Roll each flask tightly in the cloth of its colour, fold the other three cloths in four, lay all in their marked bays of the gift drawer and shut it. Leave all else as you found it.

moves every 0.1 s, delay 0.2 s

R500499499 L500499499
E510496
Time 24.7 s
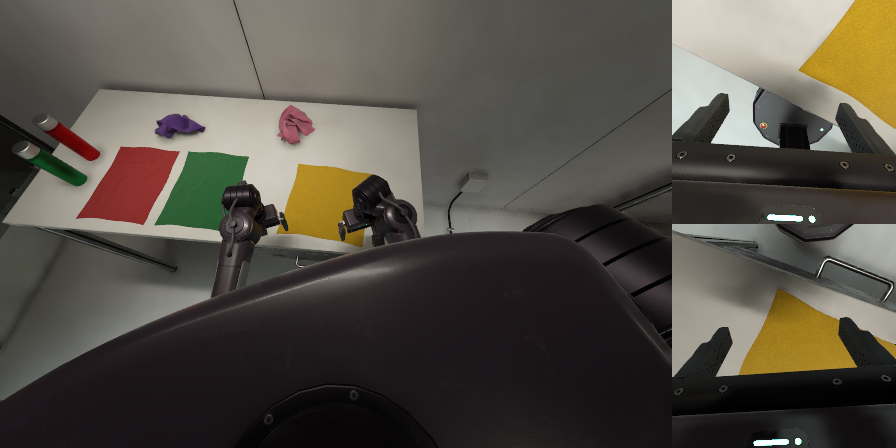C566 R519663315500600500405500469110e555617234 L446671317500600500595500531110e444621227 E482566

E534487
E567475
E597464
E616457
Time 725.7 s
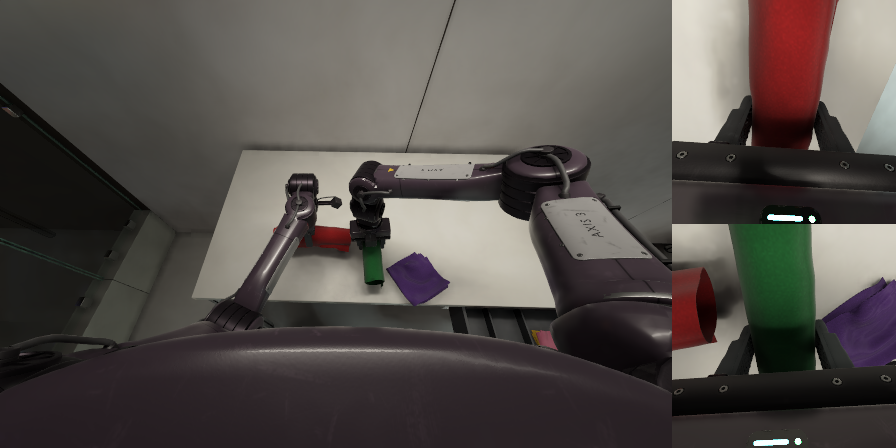C558 R529668333517599499599483498057e576564307 L479668342499599486499486401058e451618264 E500558

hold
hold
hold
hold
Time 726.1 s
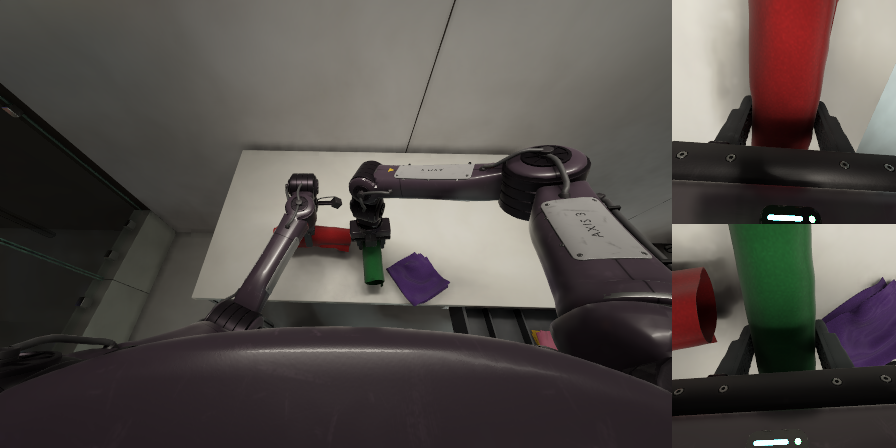C558 R529668333517599499599483498057e576564307 L479668342499599486499486401058e451618264 E500558

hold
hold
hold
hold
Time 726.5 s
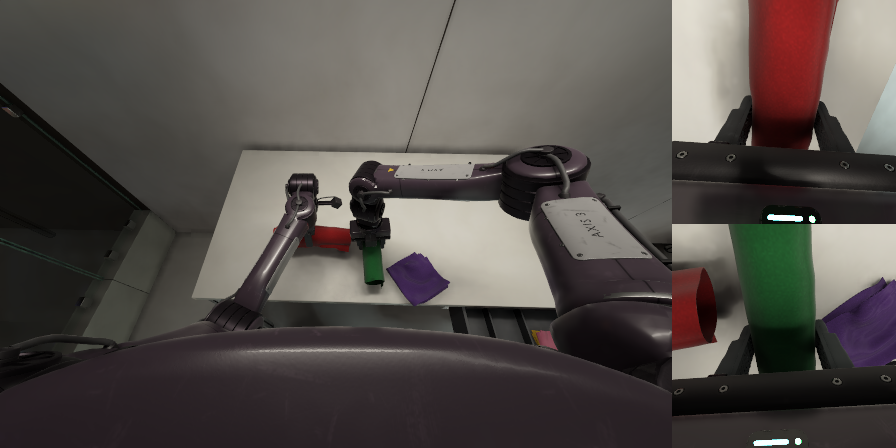C558 R529668333517599499599483498057e576564307 L479668342499599486499486401058e451618264 E500558

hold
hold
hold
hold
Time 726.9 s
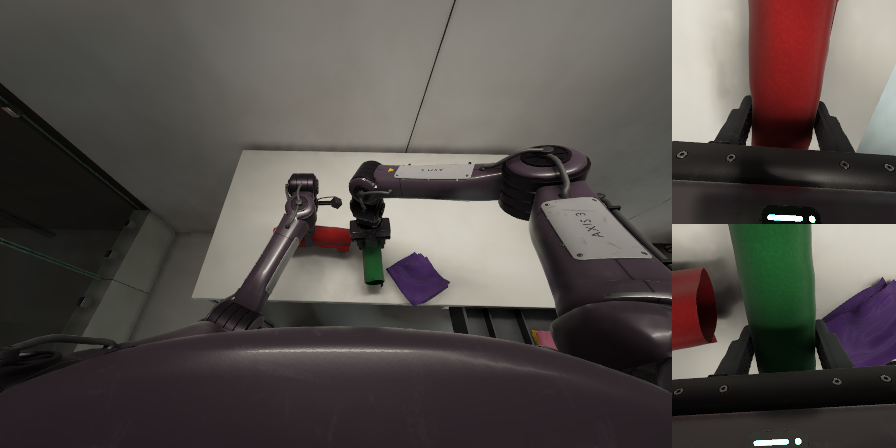C558 R529668333517599499599483498057e576564307 L479668342499599486499486401058e451618264 E500558

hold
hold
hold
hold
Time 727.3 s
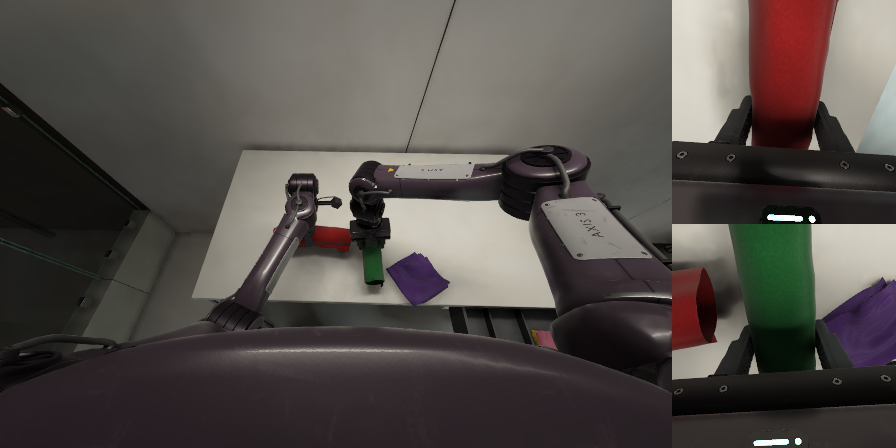C558 R529668333517599499599483498057e576564307 L479668342499599486499486401058e451618264 E500558

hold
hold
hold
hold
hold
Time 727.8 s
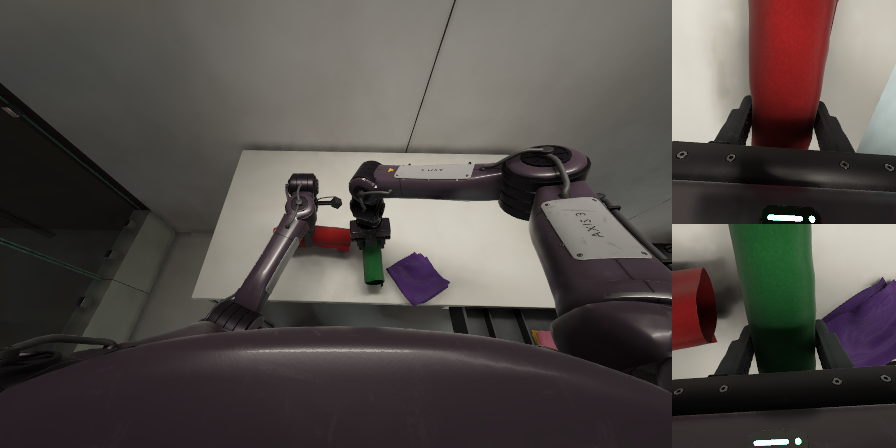C558 R529668333517599499599483498057e576564307 L479668342499599486499486401058e451618264 E500558

L499499499501500500500
L499499499503500500500
L500499500506500500500
L500499500508500500500
L499500501511500500500
L499500502514500499500
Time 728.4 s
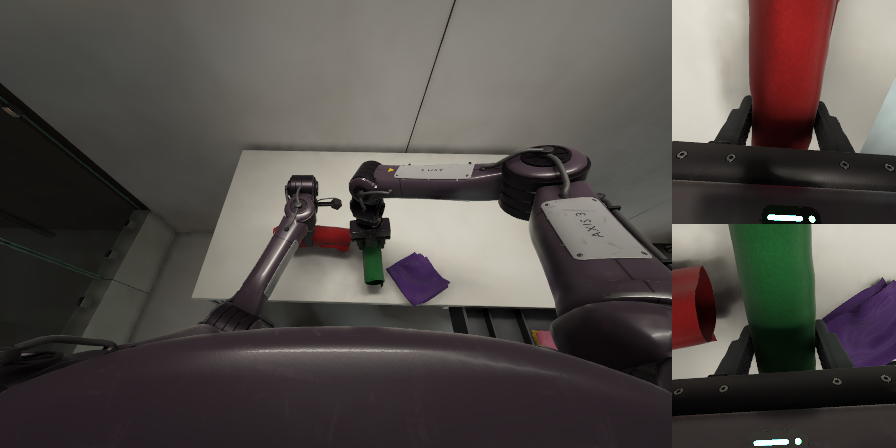C558 R529668333517599499599483498057e576564306 L479668342499600493499493400058e450619260 E500558

L499500502515500499500
L500500502515500500500
L500501502515500500500
L500501502515500500500
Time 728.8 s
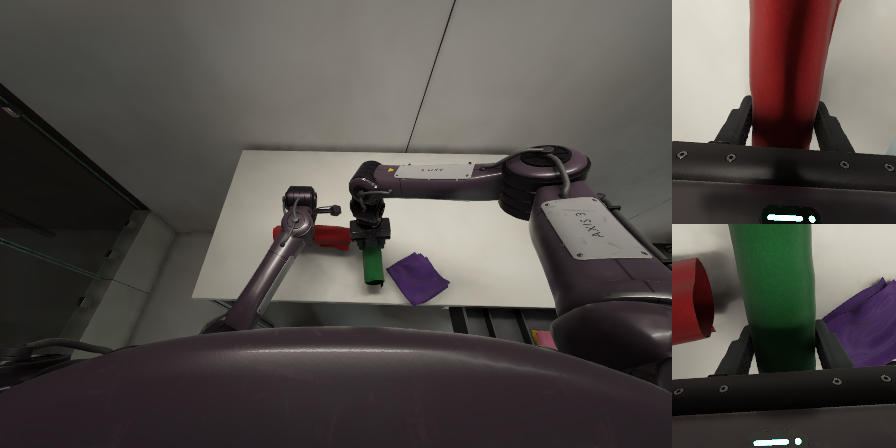C558 R529668333517599499599483498057e576564307 L479669344500599514499514401058e445622251 E500558

L500502501515500500500e495502481
L500502500515500500500
L500502500515500500500
L499502500515500500500
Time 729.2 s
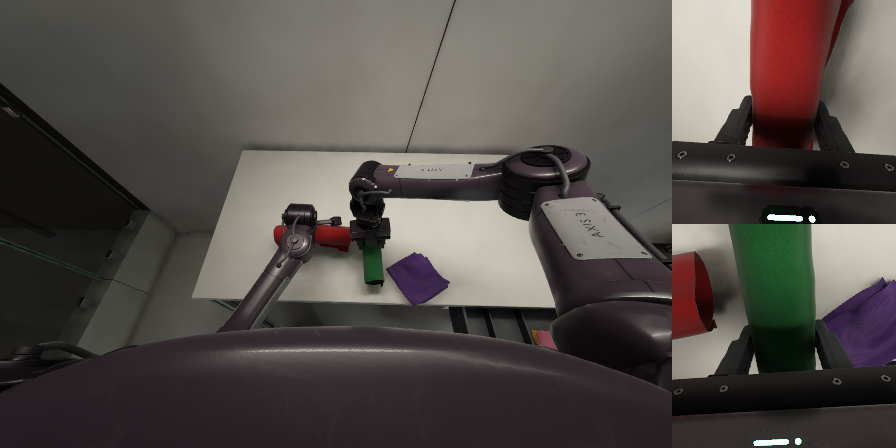C558 R529668333517599499599483498057e576565307 L479670345501593536499536407058e442623242 E500558

L500503500515500499500
L500503500515500500500
L500504498515500500500
L500504498515500500504e496499484
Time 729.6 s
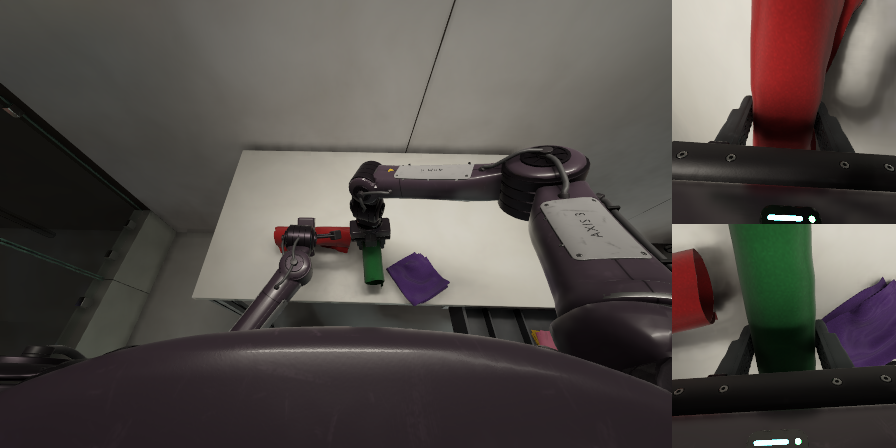C558 R529669334517599499599483498057e576565307 L479672346501582557499557418058e438623234 E500558

L500505496513501499500
L500506493511500500500
L500509490507500500500
L500510488503500500500
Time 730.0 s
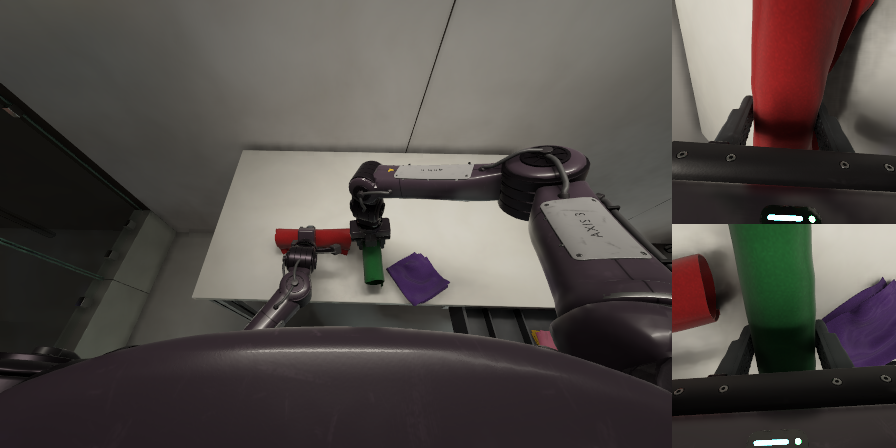C558 R529668334517599499599483498057e576565307 L479674345501569573499573431057e435622228 E500558

L500509486
L500508485499500500500
L499507483493500500500
L499506482488500500500
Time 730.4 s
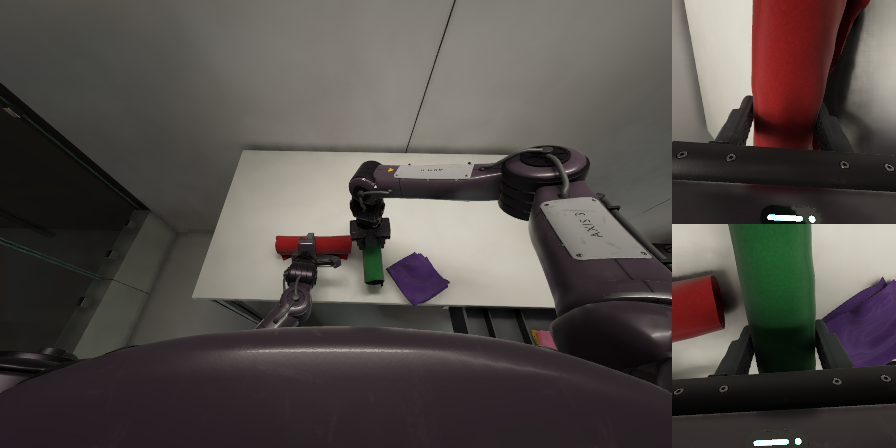C558 R529668334517599499599483498057e576565307 L479679340501566576499576434057e434622224 E500558

L500505484486500500500
L500506485485500500500
L500505487485500500500
L500504489486500500500
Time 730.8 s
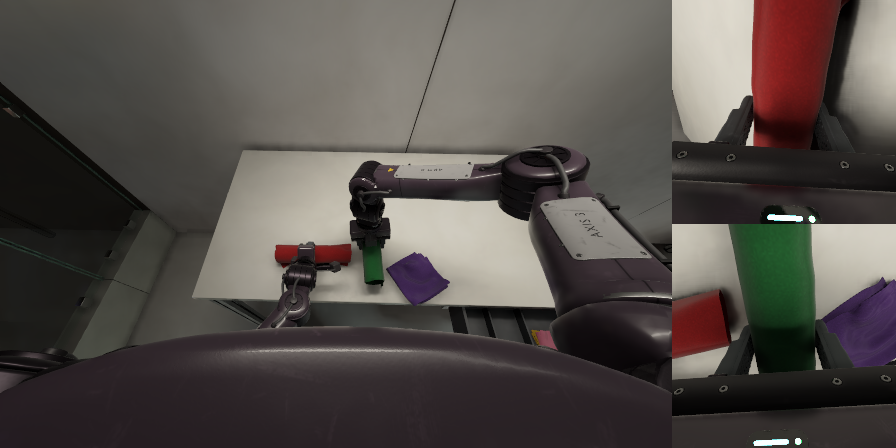C558 R529668334517599499599483498057e576565307 L479682333501578562499562422057e435622223 E500558

L500503491488500501500
L500502493491500501500
L500501495494500500500
L500501496496500500500
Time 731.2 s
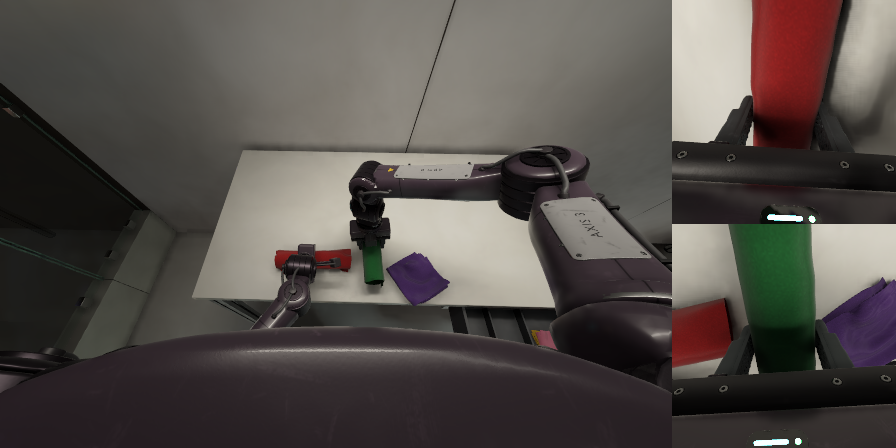C558 R529668334517599499599483498057e576565307 L479684329500589546499546411058e437622226 E500558

hold
L499500498499500500500
hold
hold
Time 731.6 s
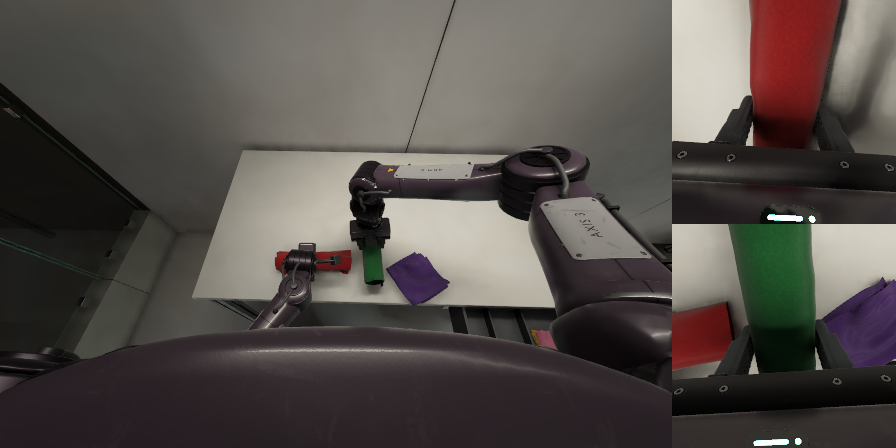C558 R529668334517599499599483498057e576565307 L479684328501591541499541409058e438623227 E500558

hold
L500498499499500500500
R500498499 L500495499498500500500
R500496499 L500488499497500500500
R501495499 L500482499495500500500
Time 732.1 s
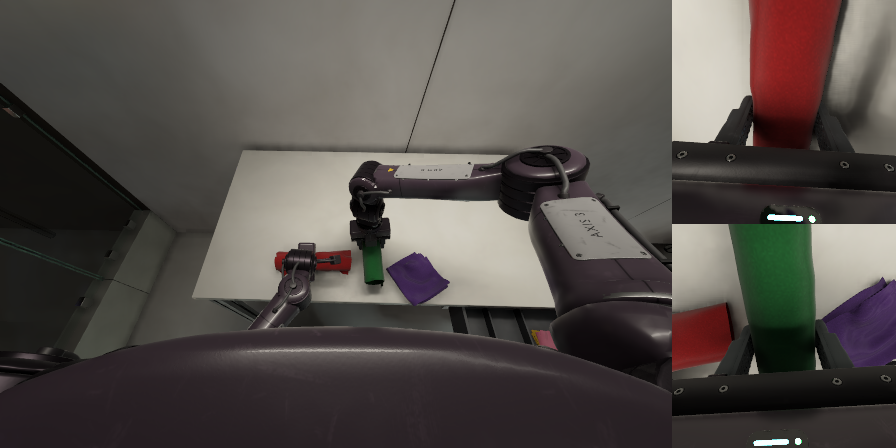C558 R529668334517599499599483498057e576565307 L479684328501592540499540408058e438623227 E500558

R502495498 L500478498493501501500
R501494498 L500476497491502501500
R500494498501500501500 L499479497492506501500
R499495497501500502500 L496484496494511502500
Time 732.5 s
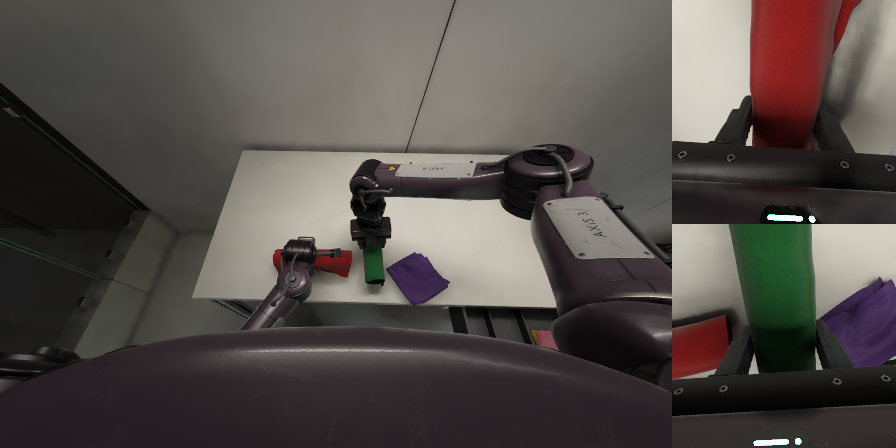C558 R530667334517599500599483498057e577564307 L479676327500595531498531405058e436623233 E500558

R497495494500499503500 L493487495495514502500
R496495492500499504500 L491489494495514502500
R496496491500500503500 L489490492495514502500
R495496491500500503500 L486491492496514502500
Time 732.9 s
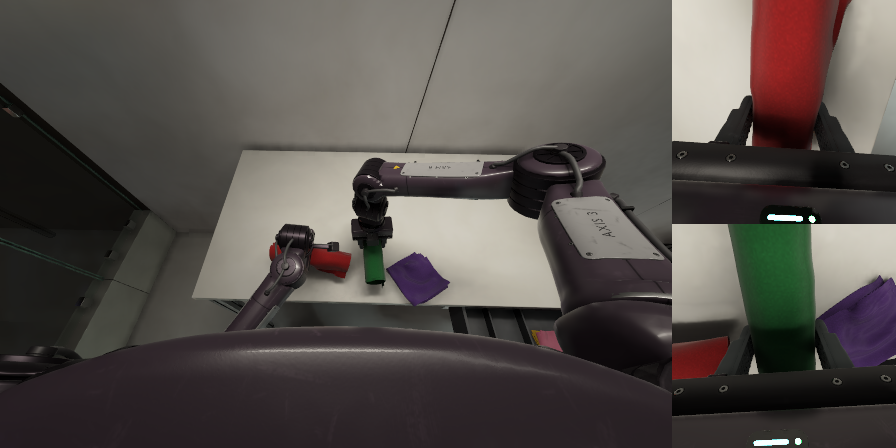C558 R529665332513599500599487499057e580563306 L477670326502598521480521404058e436623233 E500558

R494497490500500503500 L485492492495514502500
R494497489500500503500 L484493492495514502500
R494497488500500503500 L483494492495513502500
R494497488500500503500 L483494492495513502500
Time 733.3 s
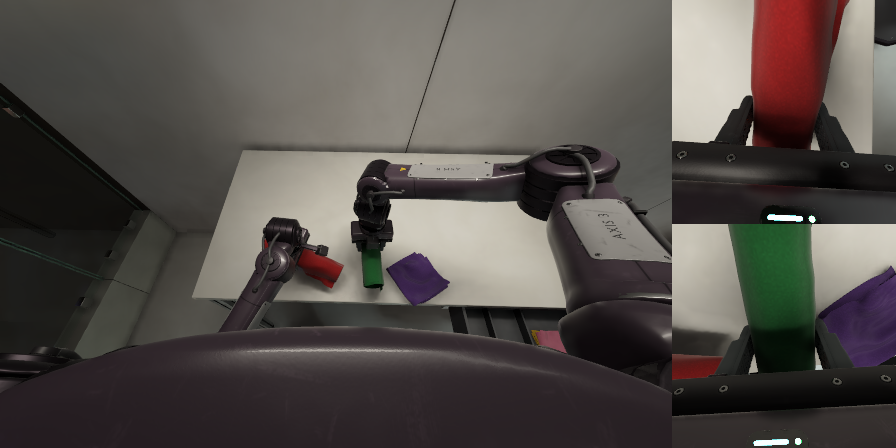C558 R526664328508600500600492499057e583563305 L471666323503599513459513410057e438623231 E500558

R493497489500500503500 L484495492495514502500
R493497489500499503500 L485496492496514502500e501500502
R494498490500499503500 L486496494496514502500e500501504
R494498491500500503500 L487497495496514502500e501501506
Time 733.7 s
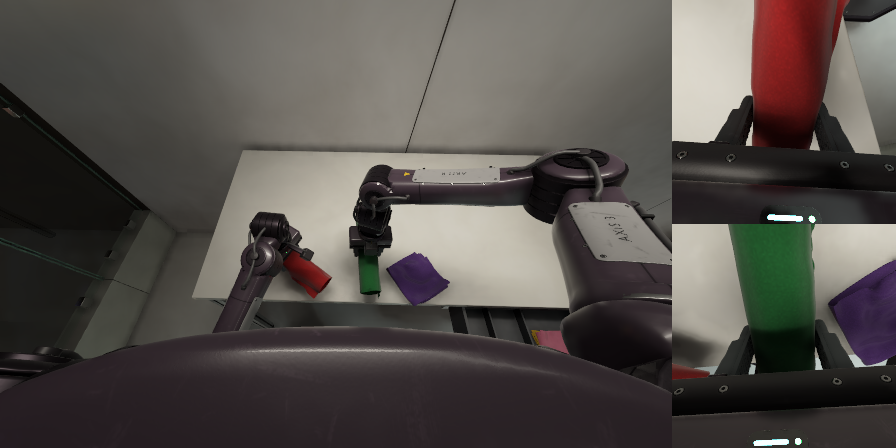C558 R523663324504600500600496499057e585564304 L463665320502600505440505420057e439623230 E500558

R494498492500500503500 L489497496497514502500
R495498493500500503500 L491497497498514502500
R495498493500500503500 L491498497499515502500
R495498493500500503500 L491498497500515502500
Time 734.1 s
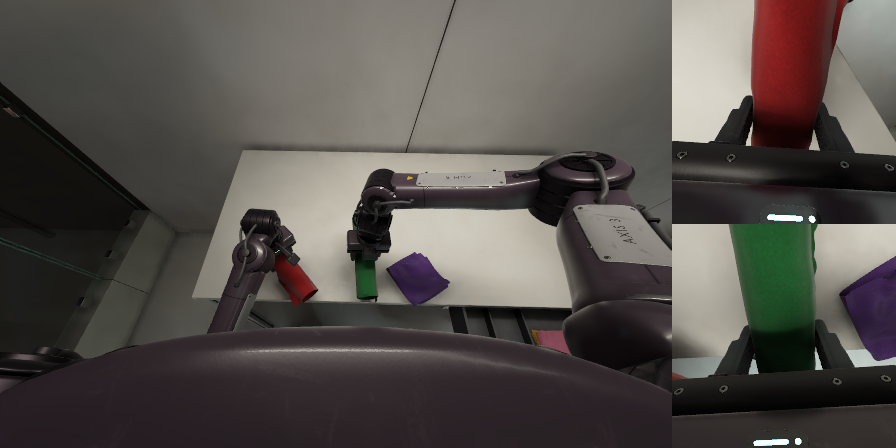C558 R521663321499600501600501500057e587564303 L458664318499600500424499435057e439623230 E500558

R494498493500500503500 L491498497500514502500
R494498494500500503500 L491498497499514502500
R494498494500500502500 L492498497499515502500
R494498494500500502500 L493498498499515502500
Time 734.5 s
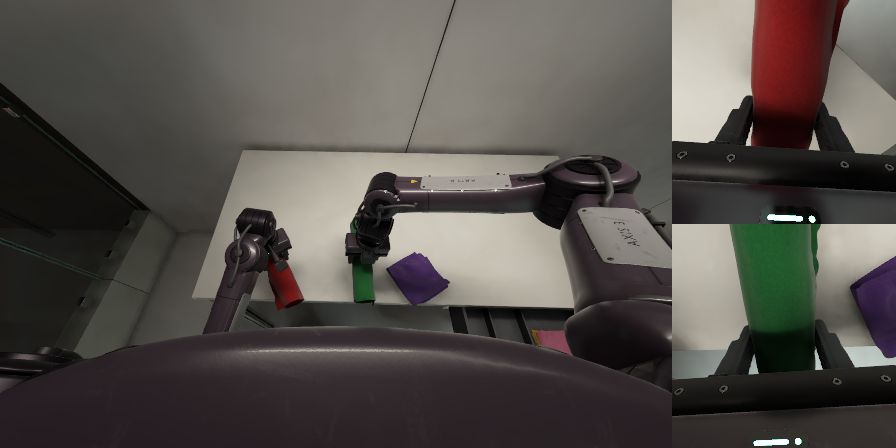C558 R518662318494600501600506500057e589565302 L454663317496600499411496454057e439623229 E500558

R493499494500500503500 L493498498499515502500
R494499494500500503500 L493498498499514502500
R495498494500500503500 L493498498500514502500
R494498495 L494498498500514502500
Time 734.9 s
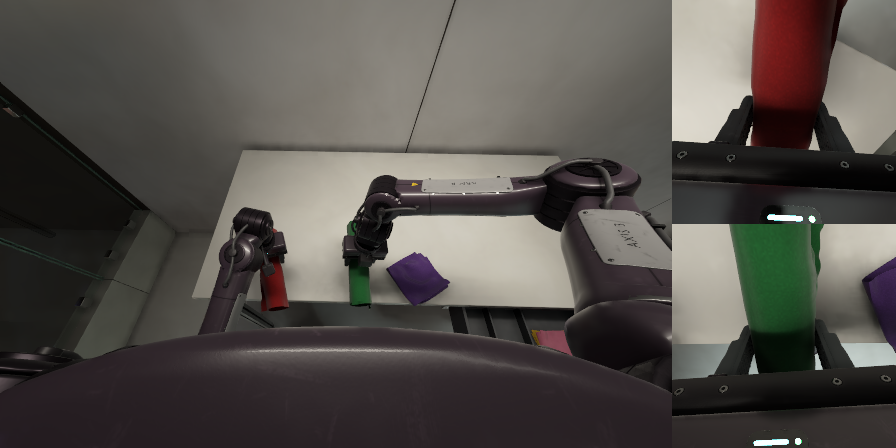C558 R516662316491600500600509500057e589566301 L451663317493600499403493476057e438623229 E500558

R494499495500500502500 L496499498499512501500
R495499496500500502500 L497499499499509501500
R498499497 L498499499500506501500e505500502
R499499498 L499498499500504500500
